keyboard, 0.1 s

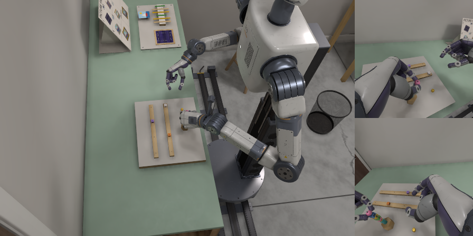R 29 1197 976, 2 67 -74, -100 0 -2, 20, tips 15 22 124, 15 71 125, 7 44 74, -10 40 66, -21 39 59. L 87 1216 842, -4 71 71, 100 0 6, 3, tips 16 -34 124, 17 -58 125, 7 -45 63, -10 -43 56, -22 -42 51. Base. Camera 1388, 3 83 55, 100 -3 0

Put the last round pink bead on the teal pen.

R> z20 thumb 0 -10 1 index 2 10 1 middle -1 10 19 L> x3
